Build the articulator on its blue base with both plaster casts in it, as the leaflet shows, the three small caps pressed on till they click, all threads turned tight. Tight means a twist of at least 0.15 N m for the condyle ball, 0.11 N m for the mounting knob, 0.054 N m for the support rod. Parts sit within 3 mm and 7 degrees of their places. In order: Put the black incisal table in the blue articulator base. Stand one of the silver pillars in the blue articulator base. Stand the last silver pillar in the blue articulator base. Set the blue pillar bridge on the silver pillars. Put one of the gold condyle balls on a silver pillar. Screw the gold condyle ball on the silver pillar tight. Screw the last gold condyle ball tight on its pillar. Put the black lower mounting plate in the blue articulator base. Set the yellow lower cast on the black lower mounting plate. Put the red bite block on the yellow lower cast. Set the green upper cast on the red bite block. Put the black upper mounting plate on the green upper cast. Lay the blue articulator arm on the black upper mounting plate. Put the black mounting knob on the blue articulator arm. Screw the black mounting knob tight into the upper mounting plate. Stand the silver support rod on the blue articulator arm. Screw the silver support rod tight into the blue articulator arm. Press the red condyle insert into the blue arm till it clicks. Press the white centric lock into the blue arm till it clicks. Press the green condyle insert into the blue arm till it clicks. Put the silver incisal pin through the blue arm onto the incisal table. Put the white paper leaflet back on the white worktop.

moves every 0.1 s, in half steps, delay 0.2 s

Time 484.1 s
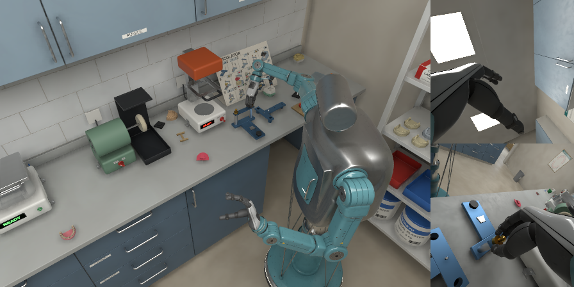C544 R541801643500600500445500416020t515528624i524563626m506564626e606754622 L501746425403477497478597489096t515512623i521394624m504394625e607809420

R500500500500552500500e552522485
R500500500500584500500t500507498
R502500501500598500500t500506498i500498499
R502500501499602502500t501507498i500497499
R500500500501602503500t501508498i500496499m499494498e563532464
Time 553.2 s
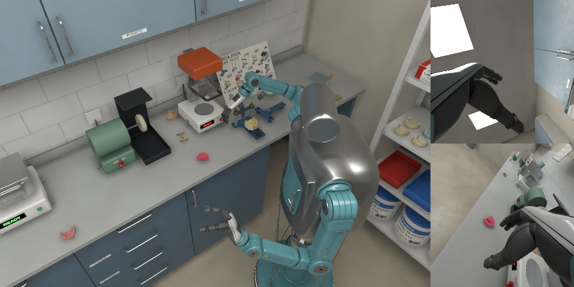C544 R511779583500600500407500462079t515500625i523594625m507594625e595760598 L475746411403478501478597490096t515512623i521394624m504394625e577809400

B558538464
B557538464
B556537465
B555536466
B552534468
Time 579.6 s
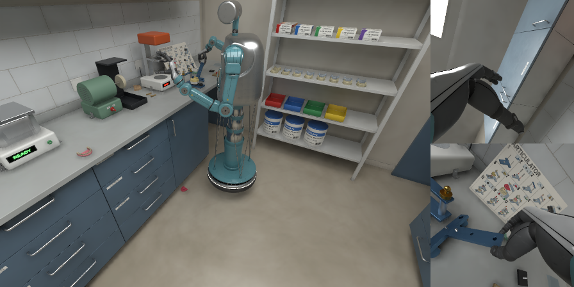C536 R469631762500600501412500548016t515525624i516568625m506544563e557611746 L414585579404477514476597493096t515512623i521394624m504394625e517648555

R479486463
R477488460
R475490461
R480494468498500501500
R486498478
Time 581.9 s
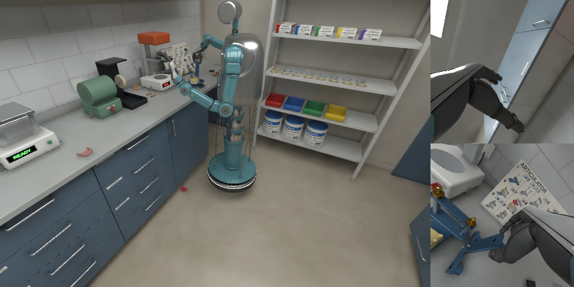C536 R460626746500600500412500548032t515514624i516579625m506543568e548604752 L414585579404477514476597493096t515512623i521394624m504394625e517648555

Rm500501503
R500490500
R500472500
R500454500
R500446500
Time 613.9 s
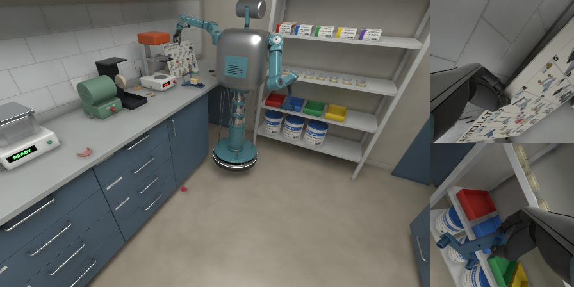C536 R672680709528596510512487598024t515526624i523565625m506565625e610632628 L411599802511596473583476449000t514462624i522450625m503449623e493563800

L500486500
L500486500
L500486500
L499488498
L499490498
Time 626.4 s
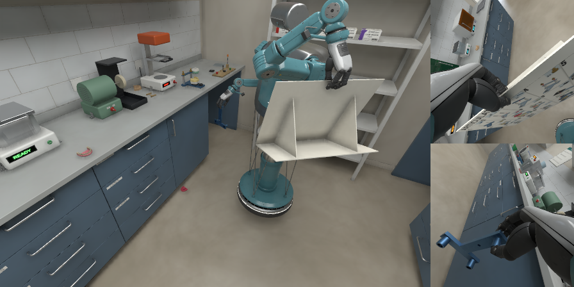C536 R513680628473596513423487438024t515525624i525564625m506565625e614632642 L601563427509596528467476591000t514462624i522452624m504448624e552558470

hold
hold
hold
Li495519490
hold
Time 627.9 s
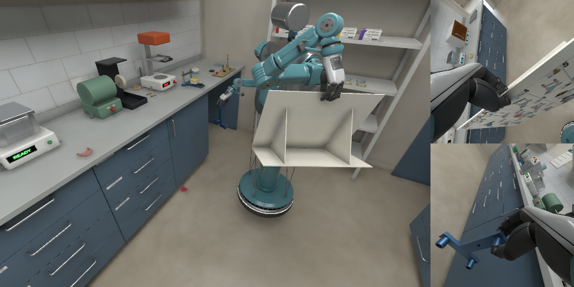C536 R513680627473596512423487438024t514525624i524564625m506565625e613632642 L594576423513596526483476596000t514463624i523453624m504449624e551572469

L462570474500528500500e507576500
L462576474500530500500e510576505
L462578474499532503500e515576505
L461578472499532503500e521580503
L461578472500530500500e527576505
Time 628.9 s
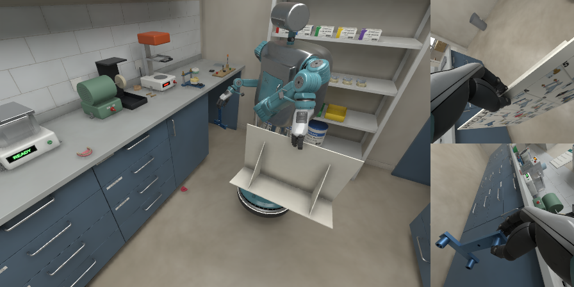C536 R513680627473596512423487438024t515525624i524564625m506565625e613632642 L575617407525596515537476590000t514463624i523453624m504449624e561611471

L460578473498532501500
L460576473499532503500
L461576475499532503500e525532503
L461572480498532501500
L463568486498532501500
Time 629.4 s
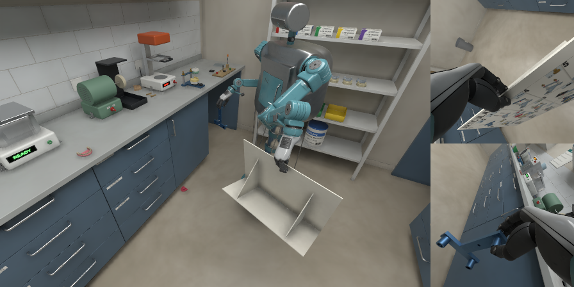C536 R513680628473596512423487438024t515525624i524564625m506565625e613632642 L564639400528596507562476575000t514463624i523453624m504449624e568622473

L463560497498532501500
L462552507498532501500
L461544520498532501500e524526511
L463540531500534500500e530532514
L467536537501534502500e533532515
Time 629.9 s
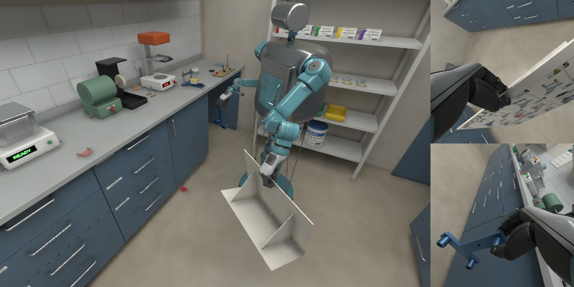C536 R513680627473596512423487438024t515525624i524564625m506565625e613632642 L554655400529596498581476553000t514463624i523453624m504449624e573628476

L466532543501534502500e530528517
R500502500 L467530545500534500500e532528513
R499508498e498496511 L465530546500534500500e539528506
R500514496e497494514 L467530545501534502500e543526501
R498522494e496496512 L467530545501534502500e543522497
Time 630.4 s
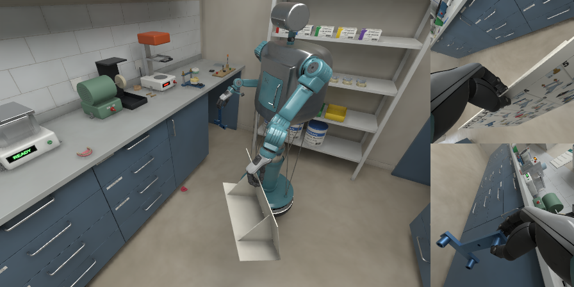C536 R512681627473596512423487438024t515525624i524564625m506565625e613632643 L544665411528595489594476524000t514463624i523453624m504449624e582636479

R497530492e493498511 L468530546501534502500e540518492
R496536490500502500500e489500512 L467530545500534500500e539514487
R495540489e489504502 L467530545500534500500e536510482
R495540489 L467530545501532502500e532506480
R497542488 L467530545501532502500e527504476
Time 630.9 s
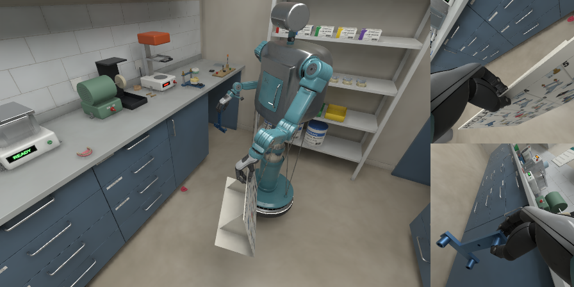C536 R512690625474596513422487438024t515525624i524564625m506565625e611632645 L535673423523595480597476493000t514463624i523453624m504449624e593641477

R497542488500502500500 L467528545501534502500e522500472
R498542489 L468528544500534500500e517496470
R496540490 L468528544500534500500e509492473
R495542489 L467528542501532502500e498492485
R495542489499502503500e485508498 L467526542501532502500
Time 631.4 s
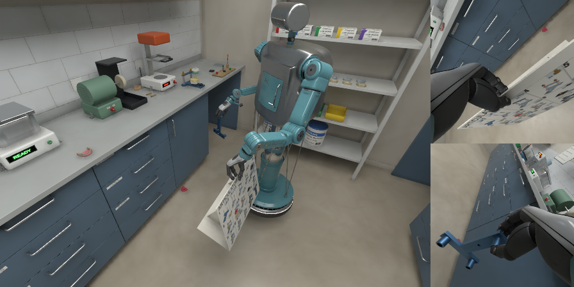C536 R511702622474596513422487439024t515525624i524564625m506565625e608636642 L525682435516595474590475463000t514463624i523453624m504449624e598640470

R497542488e482506505 L471526540501530502500
R498540489500502500500t503530489e479508501 L473524536501528502500
R496538490e480512494 L475520532500524500500
R496536490 L479516527500520500500
R498522494 L488508515500512500500
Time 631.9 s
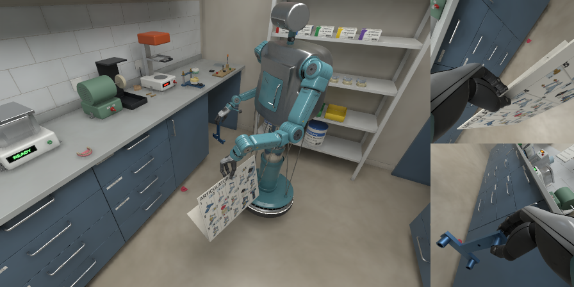C536 R510714619474596513421486440024t515526624i524565625m506565625e603638641 L517690445508596472577476441000t514463624i523453624m504449624e593639471

hold
hold
L500498500
hold
hold
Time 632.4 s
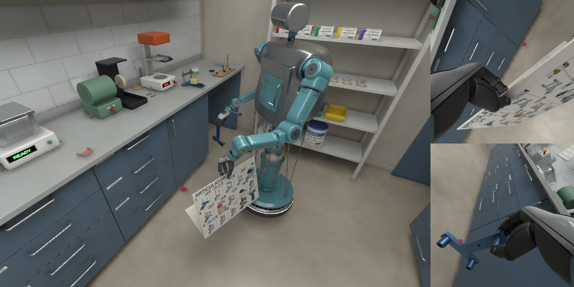C536 R509716618474596513421486440024t515526624i524565625m506565625e602639640 L515691447506596471574476437000t514463624i523453624m504449624e592638471

hold
hold
L499498498
hold
L500498500
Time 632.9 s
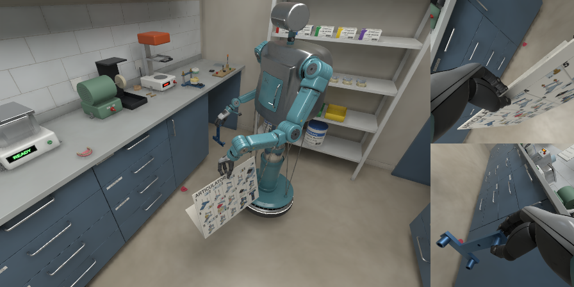C536 R509716618474596513421486440024t515526624i524565625m506565625e602639640 L515691447506596471574476437000t514463624i523453624m504449624e592638471

hold
R502506499 L496500505500504500500t506470486
R500516496 L491506513500508500500
R498518494 L490508514500510500500e495494492
R498512497 L491506513500510500500e496492486
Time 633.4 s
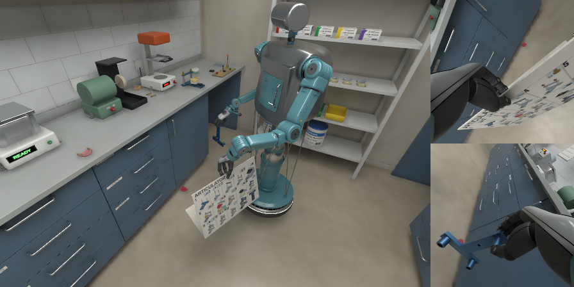C536 R509718618474596513421486440024t515526624i524565625m506565625e601639640 L514692448506596471572476435000t514463624i523453624m504449624e591638471

R499506498 L495504508500506500500e496494490
hold
hold
hold
R502500499 L500500500
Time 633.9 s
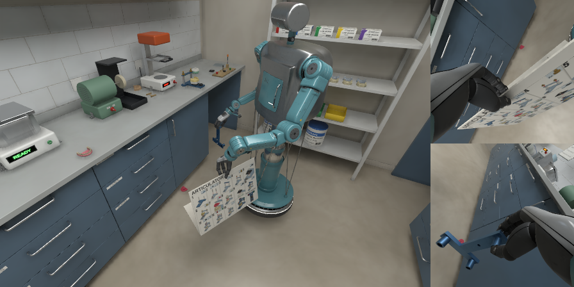C536 R509720617474596513421486440024t515526624i524565625m506565625e599640640 L513693449504596471569476431000t514463624i523453624m504449624e591637469

R503506501e502506499 L500506500e500506496
R501514502e500512504 L500512500e502514492
R500520500e498518508 L500520500e504522491
R500524500t502530490e496522509 L500526500e502528492
R500532500e498528508 L501532502e502536492
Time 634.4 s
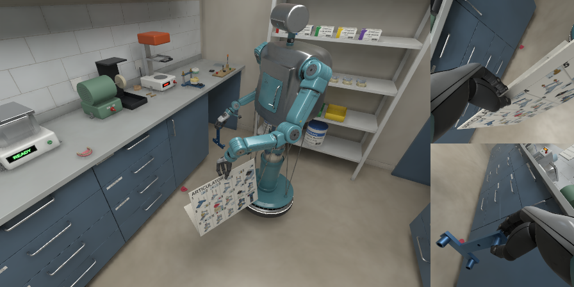C536 R509723617474596513421486440024t515526624i524565625m506565625e599642640 L513696449504596471569476431000t514463624i523453624m504449624e591639468

R501538502e495534508 L501538502e502542492
R500544500e493536507 L500546500e500544493
R502550499e490536506 L499550498e500542493
R502548499e492536505 L500546500e500542493
R501540502t502529490e494534506 L501540502e500544493
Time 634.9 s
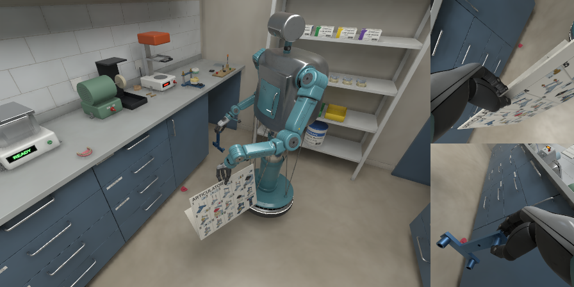C536 R509735617474596513421486440024t515525624i524565625m506565625e597651642 L513708449504596471569476431000t514463624i523453624m504449624e592650466

R500536500e496534505 L501538502502500499500e500544493
R500538500e497536502 L502538499e500544493
R500540500e497536502 L499538498e500544493
R500540500500502500500e495536503 L502540499e502544492
R500538500e497534502 L500538500e502544492
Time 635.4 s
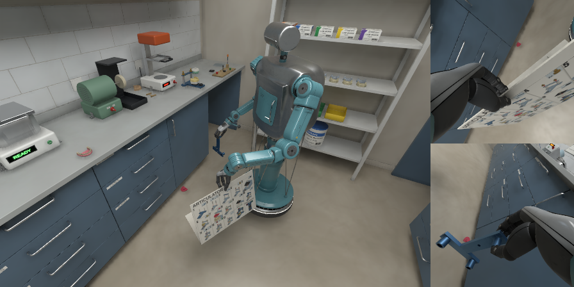C536 R509746617474596513421486440024t515525624i524564625m506565625e596661643 L513719449505596472569476431000t514463624i523453624m504449624e592662464

R500538500e497534502 L501540502e501544494
R501538502e497534502 L501540502e501544494
R501538502e497534502 L500538500e502544492
R501542502e494534502 L500540500e501544490
R502542499502500499500e494534502 L500540500e500544493
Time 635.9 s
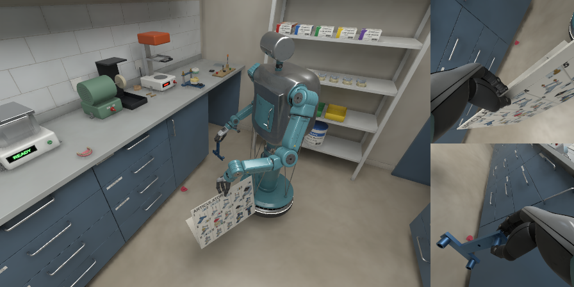C536 R510757618474596513420487441024t515525624i524564625m506565625e594670644 L513730450505596472568476431000t514463624i523453624m504449624e593675463

R502538499e494534502 L500538500e500544493
R500536500e496534500 L500536500e501544490
R500538500e496534500 L500538500499500498500e501544490
R500542500e494534502 L500542500t507469485i495518490e499544491
R502542499e494534502 L500542500e502544492
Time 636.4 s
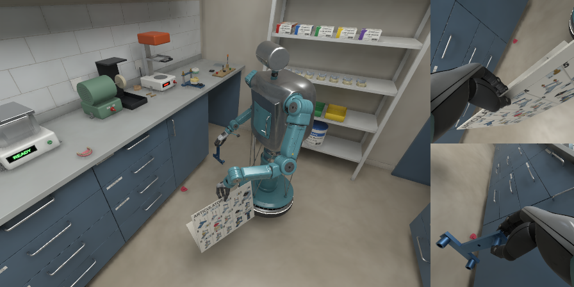C536 R510768618475596514420488441024t515525624i524564625m506565625e593679644 L513742450505596471568476431000t514463624i523453624m504449624e593687460

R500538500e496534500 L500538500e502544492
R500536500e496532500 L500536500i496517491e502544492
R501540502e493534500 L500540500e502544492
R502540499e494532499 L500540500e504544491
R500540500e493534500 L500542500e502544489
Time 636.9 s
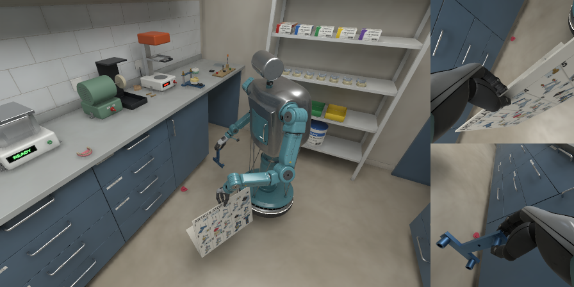C536 R510780618475596514420488441024t515525624i524564625m506565625e591689644 L513753450505596471568475431000t514463624i522452625m504449624e594699458

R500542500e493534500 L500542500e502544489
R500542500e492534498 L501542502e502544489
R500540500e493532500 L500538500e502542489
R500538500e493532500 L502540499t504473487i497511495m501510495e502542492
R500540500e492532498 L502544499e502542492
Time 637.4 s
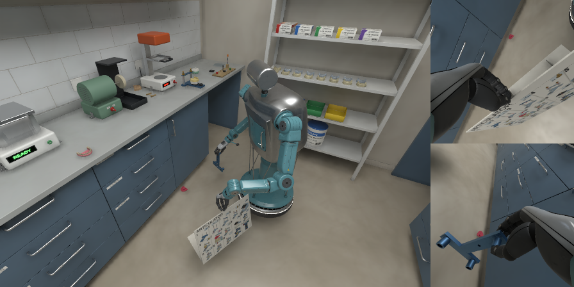C536 R510791618474596514420487441024t515525624i524564625m506565625e589698644 L513764450505596471568476431000t514456622i522453624m505452622e594710455

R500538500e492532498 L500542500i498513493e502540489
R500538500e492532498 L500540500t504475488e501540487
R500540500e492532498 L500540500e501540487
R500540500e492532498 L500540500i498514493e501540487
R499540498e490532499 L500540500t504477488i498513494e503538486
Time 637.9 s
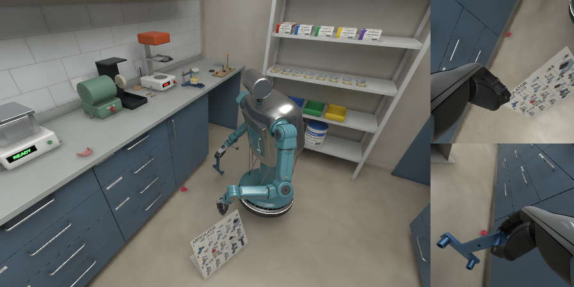C536 R510802618474596514420488441024t515525624i524564625m506565625e587707643 L513775450506596471568475431000t515456622i522450625m508452623e595722452

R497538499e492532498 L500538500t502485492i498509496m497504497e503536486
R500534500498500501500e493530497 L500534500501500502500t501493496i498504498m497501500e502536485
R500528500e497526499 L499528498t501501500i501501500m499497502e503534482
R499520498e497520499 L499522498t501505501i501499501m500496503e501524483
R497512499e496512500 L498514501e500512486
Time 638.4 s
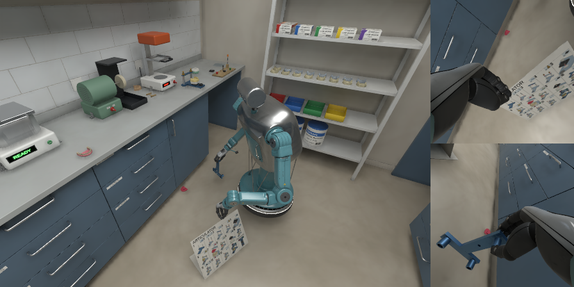C536 R510812617474596513421487441024t515525624i524564625m506565625e585715642 L513785449505596472569476431000t515456622i524450625m505451624e596732448

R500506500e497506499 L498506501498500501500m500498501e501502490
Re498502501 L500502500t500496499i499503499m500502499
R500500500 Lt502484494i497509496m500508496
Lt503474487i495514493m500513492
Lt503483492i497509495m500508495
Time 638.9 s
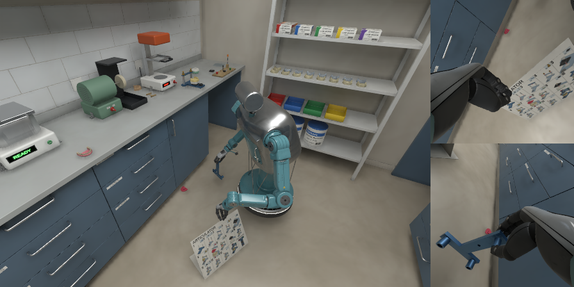C536 R509814617474596513421487441024t515525624i524564625m506565625e584717642 L513786449504596471569476431000t515456622i524451625m505450624e596733446

Lt502493497i499505498m500502498
R502502499 Lt501498499i500501500m500499500
R503506501 Lt500515503i501486503m500486503
R506510501 Lt499532503i502472502m500474503
R508518502502500499500 Lt499536503i501470501m501472502
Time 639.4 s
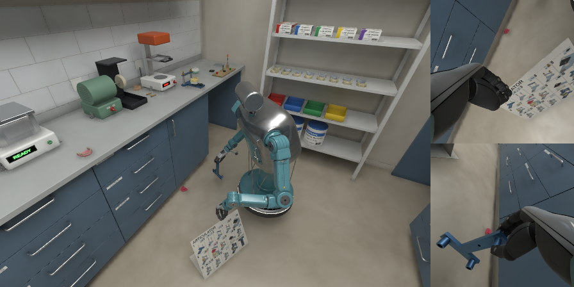C536 R509814617474596513421487441024t515525624i524564625m506565625e584717642 L513786449504596471569476431000t516456621i525447626m505447624e596733446

R513526501 Li500479499m501481500
R517534501502502496500 Li498489498m501488499
R519538500
R518538503502502496500 Li498499499
R519540504501502494500
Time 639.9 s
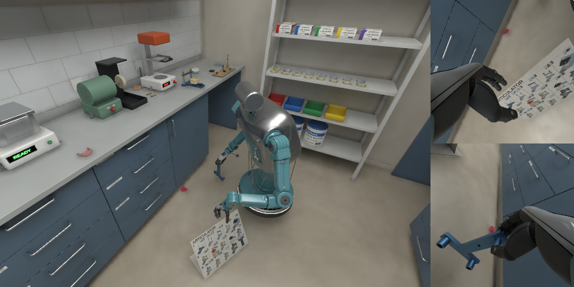C536 R513822618476596515420489441024t515525624i524564625m506565625e583720639 L513786449504596471569476431061t515491624i525415626m506416626e596733446

R520540502501502494500 Lt501499500
R520540502502502496500 Lm500501500
R518540503502502496500
R518540503502500496500
R518538503502500496500
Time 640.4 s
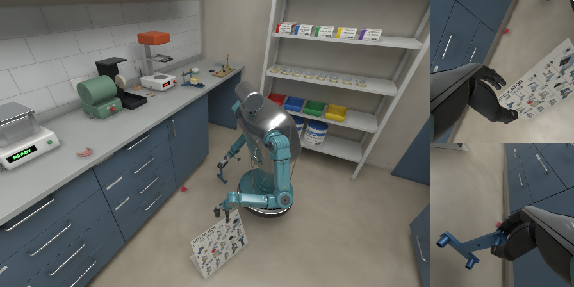C536 R518833619480596517418493443024t515525624i524564625m506565625e580726635 L513786449504596471569476431061t515491624i524416626m506416626e596733446

R518534503502502496500
R515528502
R510522501501502497500
R506514501
R503506501
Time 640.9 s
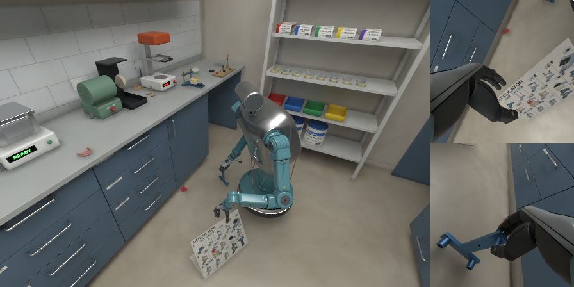C536 R522842620482597518418496443024t515525624i524564625m506565625e576730631 L513786449504596471569476431061t515491624i524416626m506416626e596733446

R503502501502500499500
hold
hold
hold
B501497503
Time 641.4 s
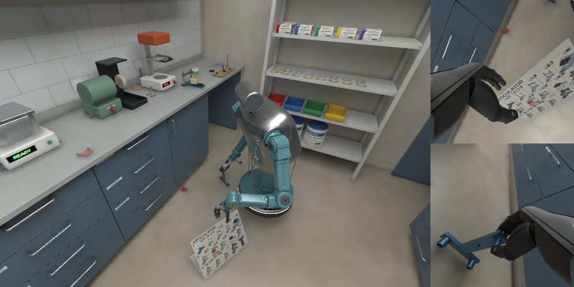C536 R523843620483597519418497443024t515525624i524564625m506565625e576731630 L513786449504596471569476431061t515491624i524416626m506416626e596733446

B504490510
B508480521
B513469533
Rt503529490m499486494 B517460542
B521453550
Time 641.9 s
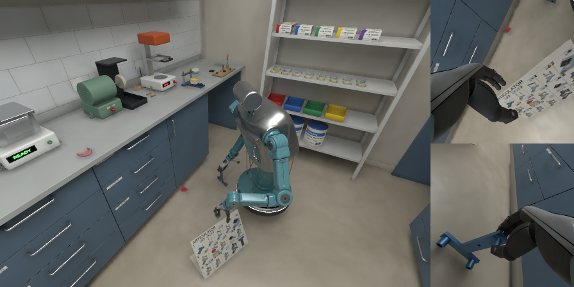C536 R513843621482597518421497438024t515525624i524564625m506565625e565731634 L514786450506596471573476436061t515491624i524416626m506416626e596733452

B523448556
B525445560
B526443562
B526443562
B525446559
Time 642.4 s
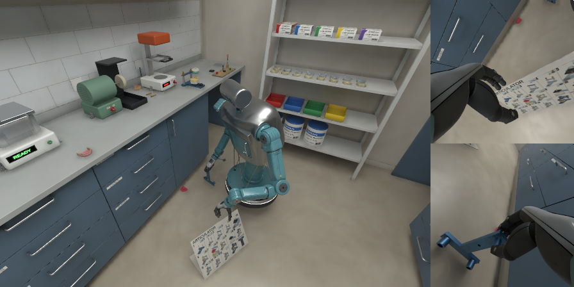C536 R478843620478597514437497423024t515525624i524565625m506565625e525731644 L516786453512596473585476453061t515491624i524416626m506416626e596733473

B523450554
B520455548
B516463540
B512472531
B508482520
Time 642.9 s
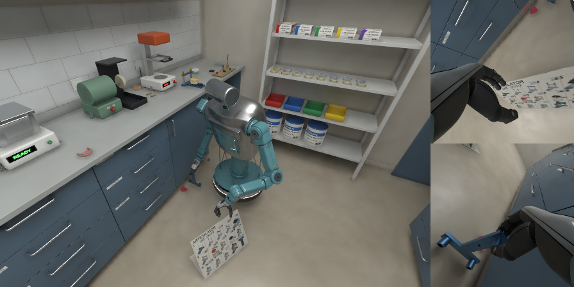C536 R446843611476597509453497412024t515525624i524565625m506565625e488731645 L517786456517596476593476471061t515491624i524416626m506416626e592733492

B503492509
hold
hold
hold
hold
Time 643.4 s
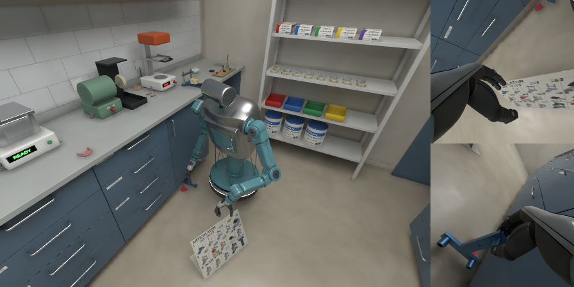C536 R441843609476597508457497410024t515525624i524565625m506565625e481731644 L517787456518596477594476475061t515491624i524416626m506416626e591733495

R500506500
R497514499
R497518499
R497520499
R500520500502500499500
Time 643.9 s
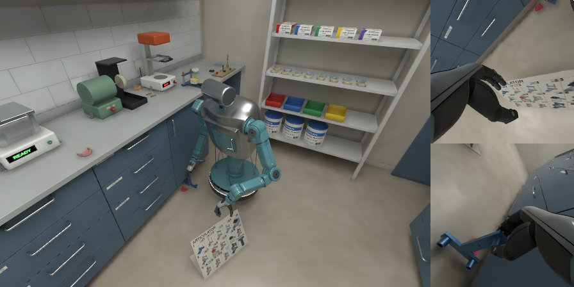C536 R441846609476597508457497410024t515525624i524565625m506565625e480732642 L517787457518596477594476475061t515491624i524416626m506416626e591733495

R500516500
R499512498
R497510495500498500500
R497506492500496500500
R496500493500496500500
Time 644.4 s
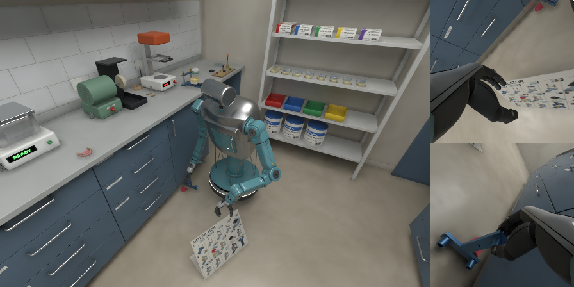C536 R440850609476597508457497410024t515525624i524565625m506565625e477736638 L517787457518596477594476475061t515491624i524416626m506416626e591733495

R495498489500492500500
R492498484500488500500
R491500478500486500500
R490500473500484500500
R490498473500484500500
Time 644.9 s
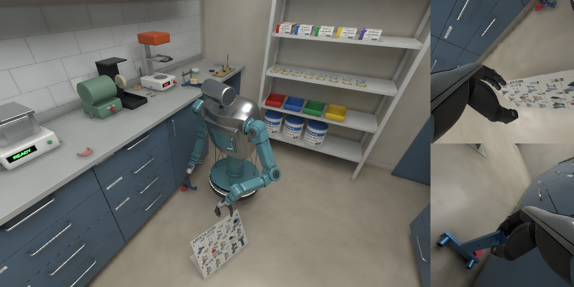C536 R439851605475597506465497406024t515525624i524565625m506565625e473736637 L517787457518596477594476475061t515491624i524416626m506416626e591733495

R490498473500486500500
R495500473500486500500
R494498471500488500500
R492498472499488498500
R495500473499488498500
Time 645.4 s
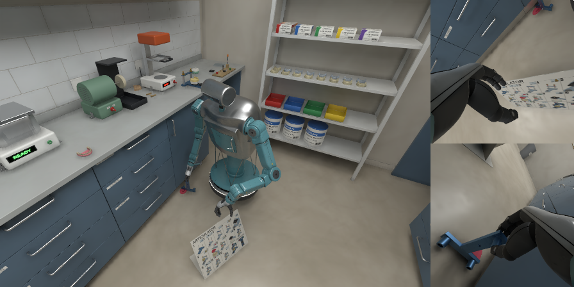C536 R436851597474597503478498402024t515525624i524565625m506565625e468737636 L517787457518596477594476475061t515491624i524416626m506416626e591733495

R495500473500488500500
R496498472500488500500
R495498470500488500500
R496498472500488500500
R496498472500488500500
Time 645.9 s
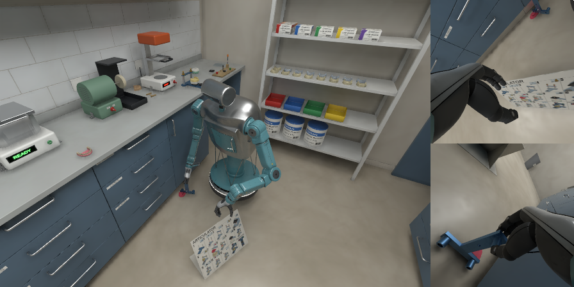C536 R435851589475597500489497401024t515525624i524565625m506565625e463737633 L517787457518596477594476475061t515491624i524416626m506416626e591733495

R496498472500488500500
R499500472500488500500
R501500471500488500500
R501498471500490500500
R500498469499490498500
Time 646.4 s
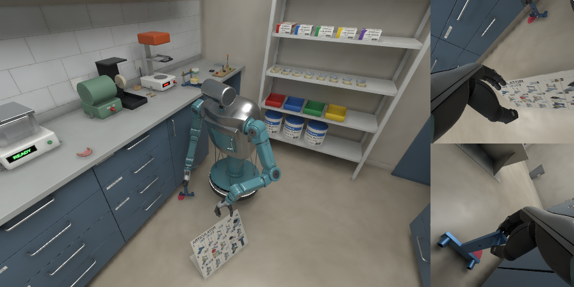C536 R435851581475597498501498400024t515525624i524565625m506565625e458738630 L517787457518596477594476475061t515491624i524416626m506416626e591733495

R501498471499490498500
R501498471500490500500
R502498470500490500500
R502500470500490500500
R503500472500490500500
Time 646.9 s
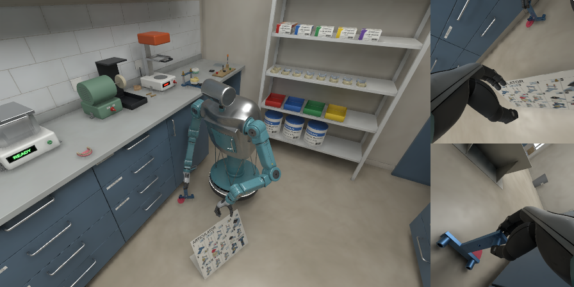C536 R436850573475597495510497401024t515525624i524565625m506565625e455739626 L517787457518596477594476475061t515491624i524416626m506416626e591733495

R503498472500490500500
R504498476500492500500
R503500479500492500500
R504500483
R502498489500496500500
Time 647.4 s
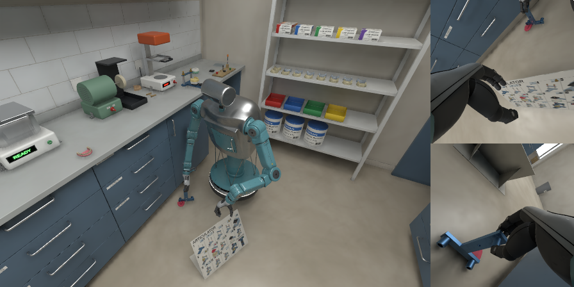C536 R436851566475597493519498402024t515525624i524565625m506565625e452740622 L517787457518596477594476475061t515491624i524416626m506416626e591733495

R501498494
hold
hold
hold
hold
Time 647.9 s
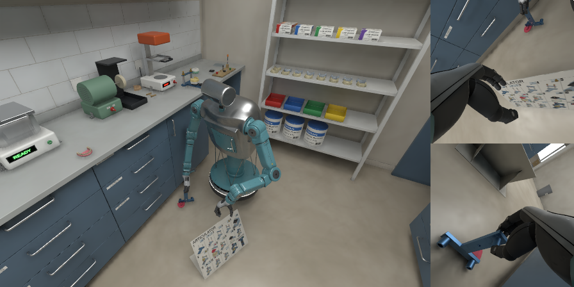C536 R437850565476597493520498402024t515525624i524565625m506565625e451740621 L517787457518596477594476475061t515491624i524416626m506416626e591733495

hold
R502500499
hold
hold
R500498500
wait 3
